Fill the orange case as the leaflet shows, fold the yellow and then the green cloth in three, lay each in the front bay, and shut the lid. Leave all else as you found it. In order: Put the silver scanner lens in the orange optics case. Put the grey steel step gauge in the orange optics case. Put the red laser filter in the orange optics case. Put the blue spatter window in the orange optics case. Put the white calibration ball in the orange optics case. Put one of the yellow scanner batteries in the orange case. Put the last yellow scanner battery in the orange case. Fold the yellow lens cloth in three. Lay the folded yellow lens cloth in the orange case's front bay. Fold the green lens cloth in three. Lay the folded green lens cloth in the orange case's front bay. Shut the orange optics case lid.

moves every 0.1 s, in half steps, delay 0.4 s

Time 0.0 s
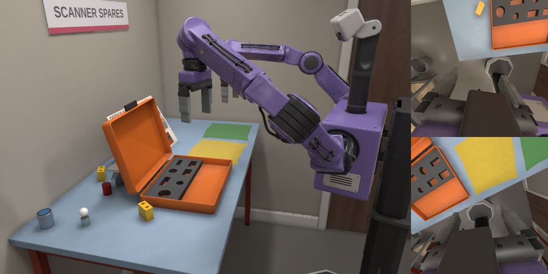C520 R529579587500600500554500584094e609536568 L493557456500600500554500584094e548545409

hold
R500494500 L500494500
R500482500e500482500 L500482500e500482500
R500464500e500464500 L500464500e500464500
R502446501e500450500 L502446501e502446501
R502436501e498448499 L502436501e502438505
R502436501e498448499 L502436501e502438505
R500440500e498448499 L500440500e501442503
R500446500e500446500 L500444500e500446500
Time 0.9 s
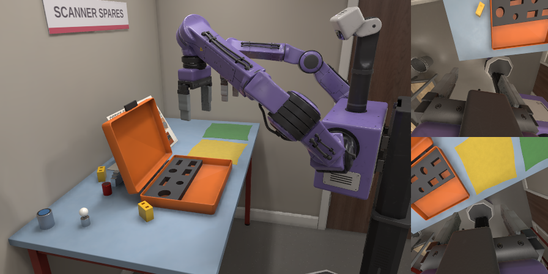C520 R528576587500600500554500584094e609534568 L493554456500600500554500584094e548542409

R498448499e500446500 L500448500e501448498
R500456500e502444501 L500456500e496454494
R500470500e502454501 L500470500e495468492
Re502472501
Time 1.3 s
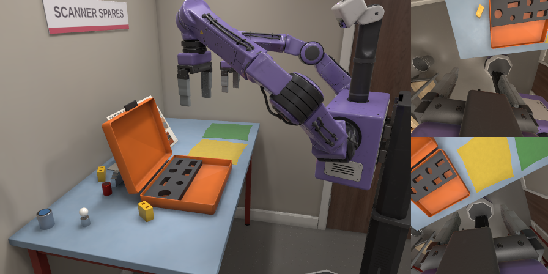C520 R529566587500600500554500584094e609526568 L493544456500600500554500584094e549532410

L500496500
hold
hold
hold
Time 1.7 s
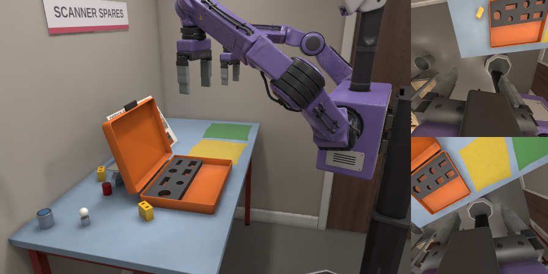C520 R529559587500600500554500584094e609517568 L493537456500600500554500584094e548525409

hold
hold
L495502496499504502500
L485506490496512505500
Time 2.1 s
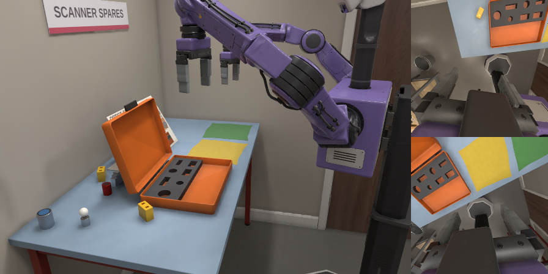C520 R529558587500600500554500584094e609516569 L493536456500600500554500584094e548524409

L474510484492520510500
L464514476489528513500
L454518470485534518500
L441520463480542520500
L431520457476552523500
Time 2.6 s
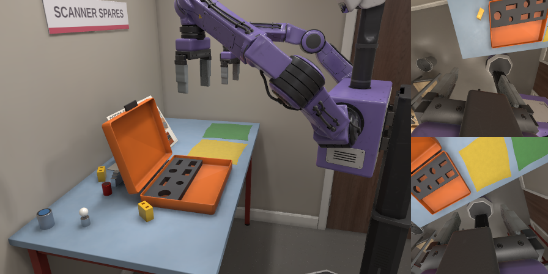C520 R529558587500600500554500584094e609516568 L492537455499600499557502582094e548524409

L420522452469560525500
L410520449464568527500
L402518448455574528500
L395514445449580528500e486534486
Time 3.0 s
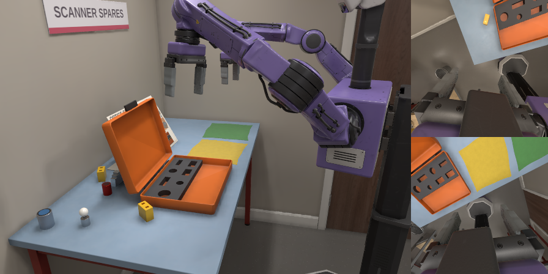C520 R529558587500600500554500584094e609516568 L484540450488599491572515568094e547526408

L388508447440586529500e487538484
L384502450432592528500e487542482
L382494455421596528500e490542481
L382488462411598526500e491544479
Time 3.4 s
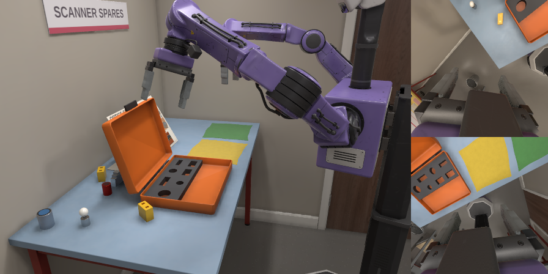C520 R529558587500600500554500584094e609516568 L469543441469593479588536531094e546529406

L384482473400600526500e491548477
L388476485389600526500e494550476
L396472499379598527500e496552477
L406470516369594529500e496554477
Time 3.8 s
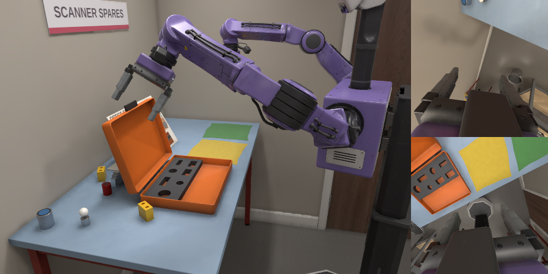C520 R529558587500600500554500584094e609516569 L451544432443576469582548468094e544535404

L419470533359590532500e501556475
L434472550354586535500e500558477
L452476565346582540500e502558477
L471484581342576545500e504560478
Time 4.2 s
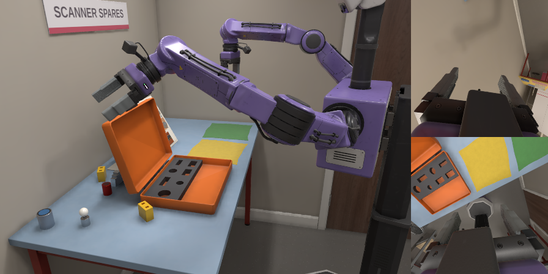C520 R529558587500600500554500584094e609516569 L432540429417547470541516410094e542542401

L492494595338570554500e509564476
L512508603340566561500
L529516605345560570500
L536522597356554574500
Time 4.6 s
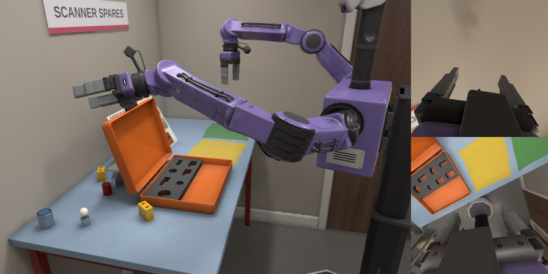C520 R529558587500600500554500584094e609516569 L421536437401513490500442419094e542551397

L535522582374550572500
L527526559390548565500
L516532538403546553500
L508546518412544539500
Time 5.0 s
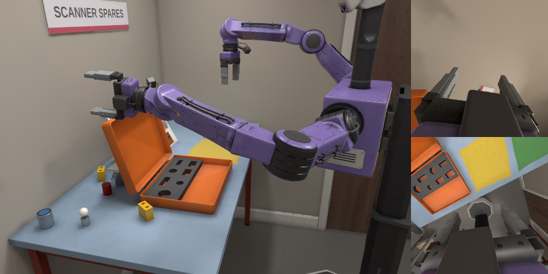C520 R529558587500600500554500584094e609516569 L422536453404488527511401495094e543560394

L505562504417542528500e486482514
L504580489416538517500e485482516
L506598472415536509500e483486517
L508608456416534502500
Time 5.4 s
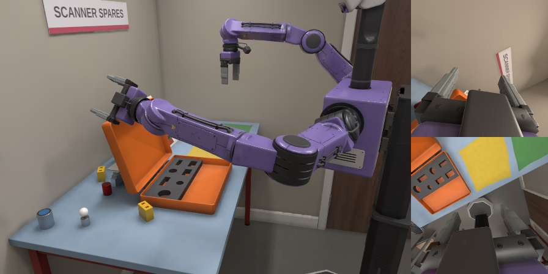C520 R529558587500600500554500584094e609516569 L426540463421485559548424545094e544562393

L512616440417530494500
L515616427419528488500
L520614413423524484500e487482518
L524606402426522481500e487488518
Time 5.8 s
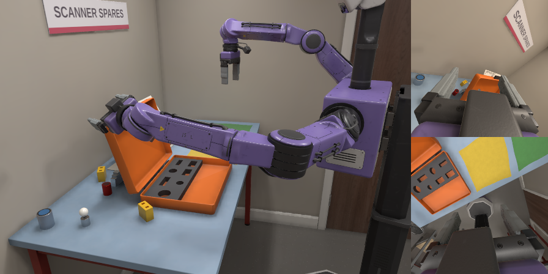C520 R529558587500600500554500584094e609516569 L426551462435506575564452560094e542560395

L527598395429518477500e487490518
L529586389432514476500e485492518
L532574388437512474500
L535562391443510474500
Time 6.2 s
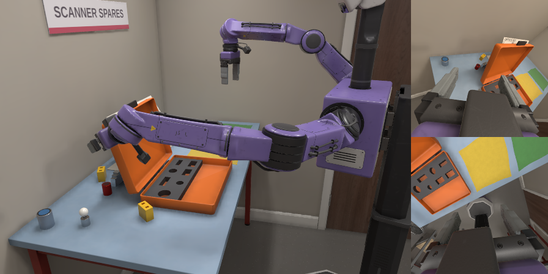C520 R529558587500600500554500584094e609516568 L429572449450548572574480564094e539557398

L536550398450508475500
L536538405455506477500
L533528414461506479500e491498514
L530522426467504481500
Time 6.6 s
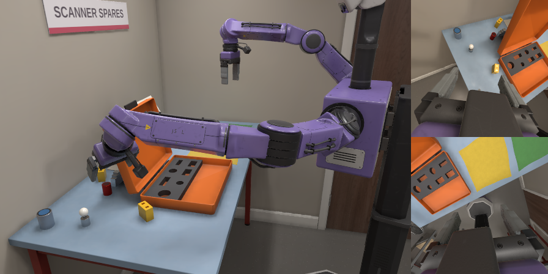C520 R529558587500600500554500584094e609516569 L434587431464577552577493563094e537556401

L526516437472502483500
L521512450477502487500
L515506465482502491500
L510504478
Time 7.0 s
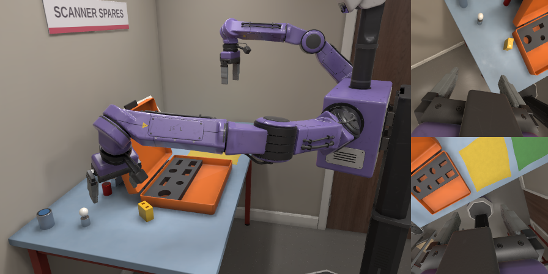C520 R529558587500600500554500584094e609516569 L440593415477592532579498561094e536554403

L506500489495500496500
hold
hold
hold
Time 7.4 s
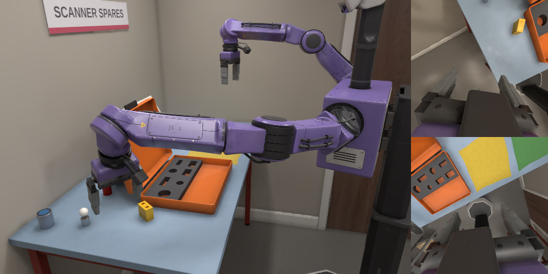C520 R529558587500600500554500584094e609516568 L443595407484597521580500560094e535554404

hold
B502500500
B509500499
B519500499
B530500498
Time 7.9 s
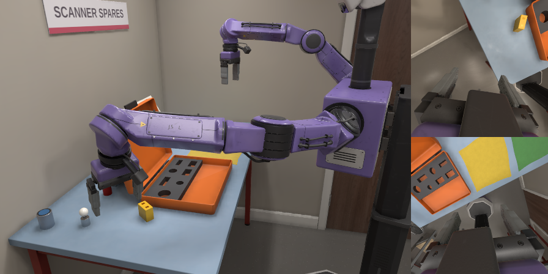C520 R529558587500600500554500584094e609516569 L444595406486597520580499560094e535554404

L493504506498500499500 B539500497
B547500497
B554500497
B560500496
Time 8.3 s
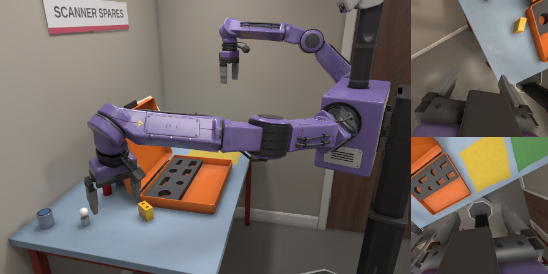C520 R526557589500600500555500584094e606516571 L441595408485597520580500560094e531554407

B564500495
B567500495
B569500495
B568500495
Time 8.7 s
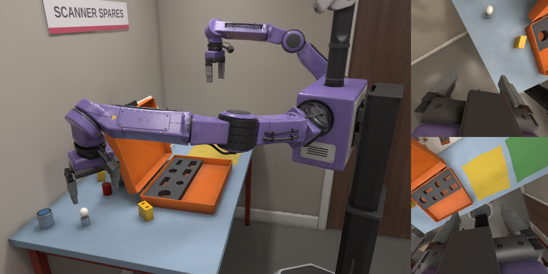C520 R512558599500600500555500583094e590516582 L426595419486597519580500560094e514554418

B566499495
B563499496
B558500498
B552500499
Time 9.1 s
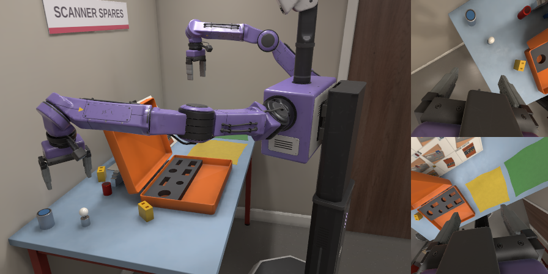C520 R487558619500600500556500583094e568516598 L399595440486597520581500558094e489554435

B544500497
B535500497
B526500498
B516500499
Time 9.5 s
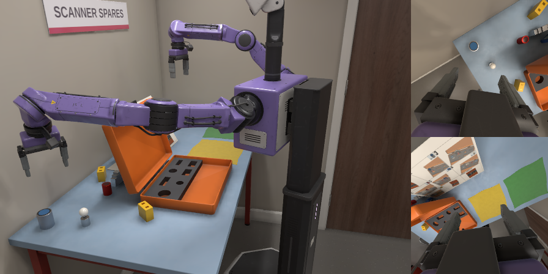C520 R466558636500600500557500582094e546516614 L375595458486597520582500557094e466554452

hold
hold
L506500496500500500497 B500500500
L503520499
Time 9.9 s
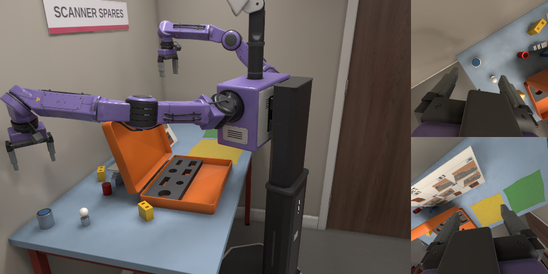C520 R453558646500600500558500582094e534516623 L361596469487597520582500557094e452554462

L498544499500500500494
L497574497
L499594491500500500495
L502608490
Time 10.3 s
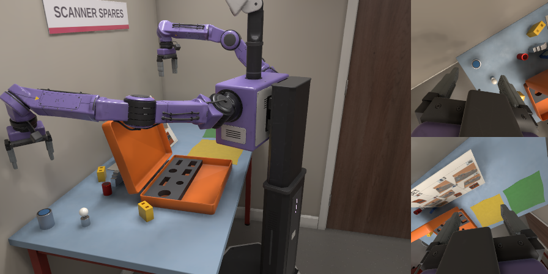C520 R453558646500600500558500581094e532516624 L360595469487597520582500557093e451554463

L501614492502500501494
L500614494
L501608492499500502500
L501590492499500502500
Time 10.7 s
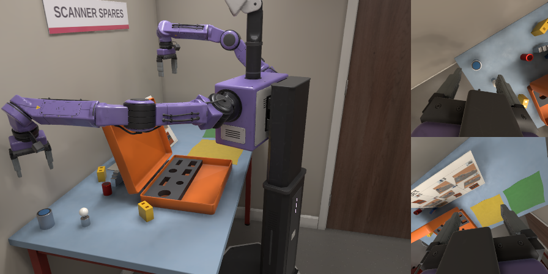C520 R452558647500600500558500581094e532516624 L360605469487597520582500557080e451557462

L501568492
L500540496
L500518500500500500497
L500506500500500500497
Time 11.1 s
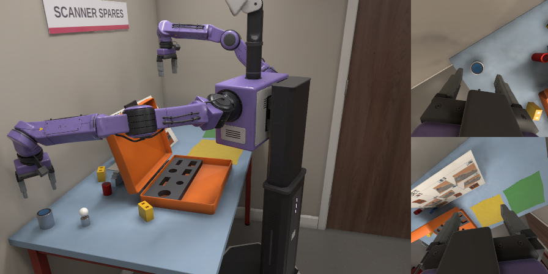C520 R452558647500600500558500581094e532516624 L360624468487597520582499557074e451561462

hold
hold
hold
hold
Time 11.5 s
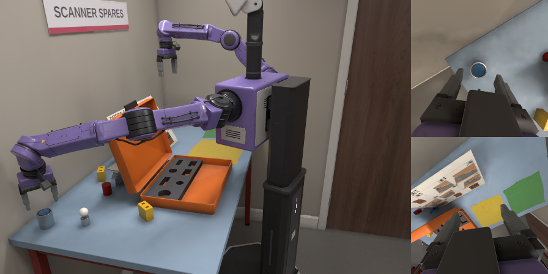C520 R452558646500600500558500581094e532516624 L360632467486597520582500557073e450563463

hold
L499518504
L496540505
L497558503
L497562503
L497558501
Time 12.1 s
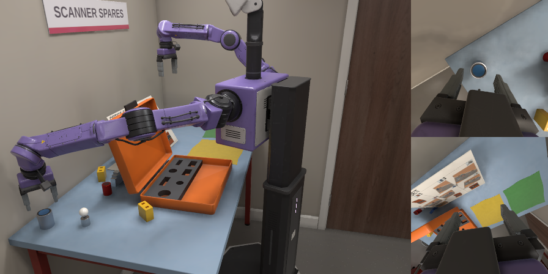C520 R452558647500600500558500581094e532516624 L360633467486597520582500557071e450563463

L500550500
L500534500
hold
hold
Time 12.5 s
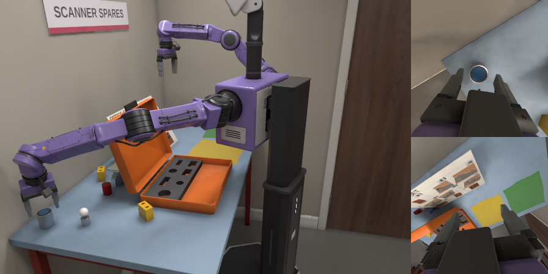C520 R452558647500600500558500581094e532516624 L359640467487597520582500557071e448566466

L500500500499500502487
hold
hold
hold
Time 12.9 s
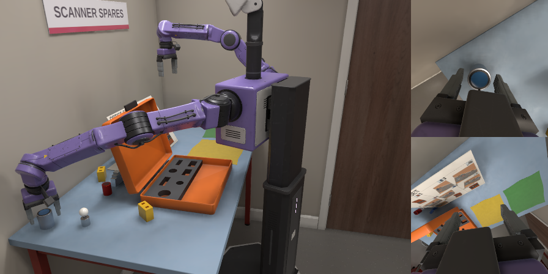C520 R452558647500600500558500581094e532516624 L359647467487597520582500557071e446568468

hold
L502500501500500500483
hold
hold
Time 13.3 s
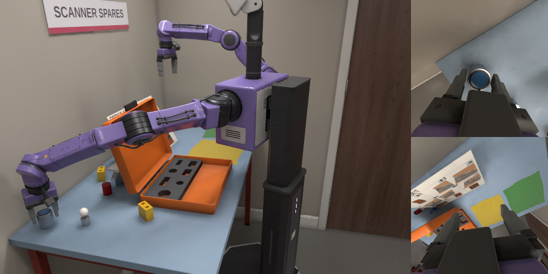C520 R452558647500600500558500581094e532516624 L359647467486597520582500557058e446568468

hold
hold
L500500500500500500490
hold
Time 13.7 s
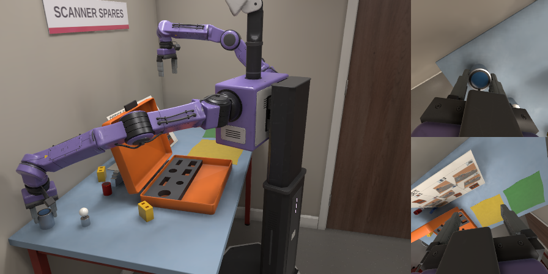C520 R452558647500600500558500581094e532516624 L359647467486597520582500557047e447568467

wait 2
R500496500 L500496500
R500484500e500484500 L500484500e500490500
R500468500e500466500 L500466500e500472500
R502448501e500452500 L502446501e501452498
R504434501e497448501 L502430501e502442494
R504436501e497448501 L502432501e501440496
R502440501e498448499 L502436501e501444498
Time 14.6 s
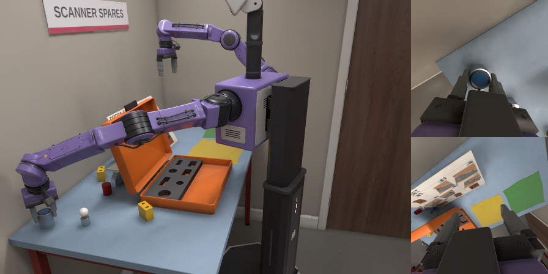C520 R452557646500600500558500581094e532515624 L359646468486597520582500557047e447568467

R500444500e498448499 L502442501e500446500
R500448500e500446500 L500446500e500448500
R500448500e500446500 L500446500e499448502
R502454501e502444501 L502450501e499450504
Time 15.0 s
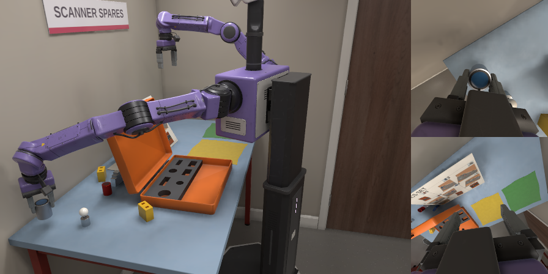C520 R453547647500600500558500581094e532507624 L359636467486597520582500557047e447559467

R502466501e502450501 L502464501e496458505
L502480501
hold
hold
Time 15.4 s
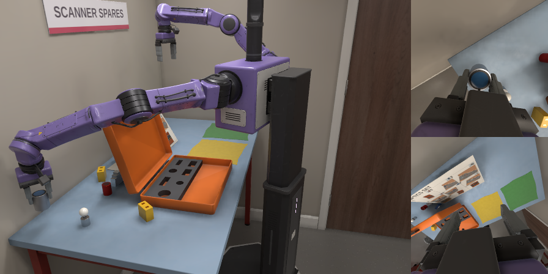C520 R452538646500600500558500581094e532499624 L359627467486597520582500557047e447551467

hold
hold
hold
B497500500
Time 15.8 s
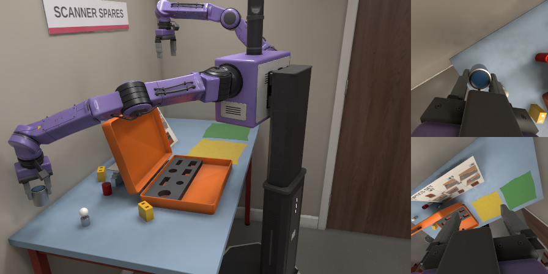C520 R452535646500600500558500581094e532492624 L359624468486597520582500557047e447545467

B486500500
B472500500
L506494496502500501500 B459500499
L511490493 B449500499
R513492494 B442500499
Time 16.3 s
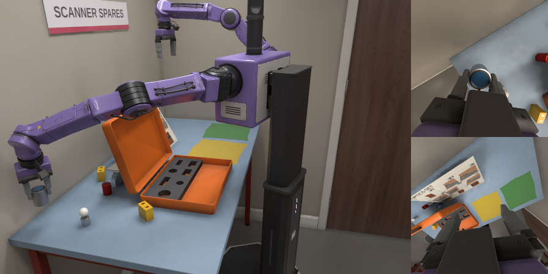C520 R452535646500600500558500581094e533492624 L359624467486597520582500557047e447545467

B440500500
L500498500 B443500499
B450500499
B460500499
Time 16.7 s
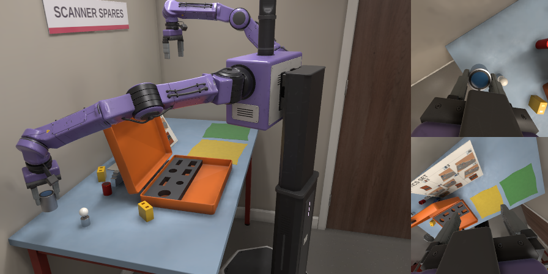C520 R465535637500600500558500581094e546493615 L372625458486597520583500557047e460545458

B473500500
B488500501
B498500507
B501500521
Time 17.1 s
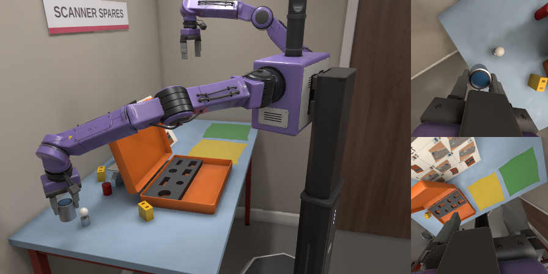C520 R487534623500600500558500581094e566492601 L393624444486597521583500556047e480545444

B501500538
R503496493 L504498491 B501500552
R505492487 L507496488 B500500562
B500500568
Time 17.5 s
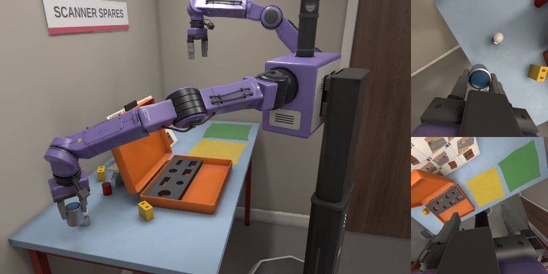C520 R492534618500600500558500582094e571492596 L399624439486597520582500557047e486545439

L503498499 B500500570
R499502504 B500500568
B500500562
B500500552
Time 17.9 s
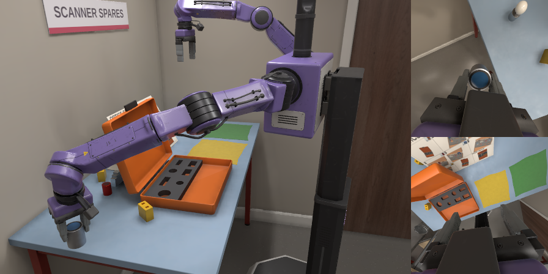C520 R478535602500600500546500589094e560493592 L412624411483597518573500568047e498545424

R504498501 B500500539
L499496504 B500500524
R501500509
R500502511 L495496509
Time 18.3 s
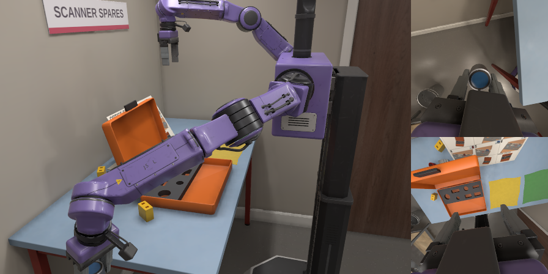C520 R462535576500600500527500596094e545493583 L437624376480597514558500581047e519545406

hold
hold
hold
hold
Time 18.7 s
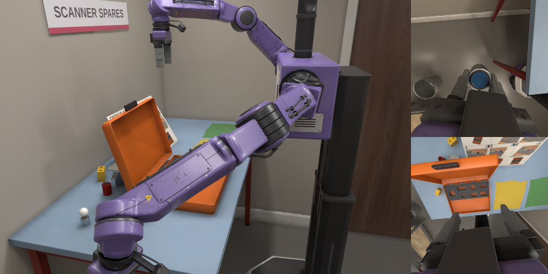C520 R459534564500600501519499598094e540493578 L450624363479597513551500586047e528545400

hold
hold
L504496529
L506496558
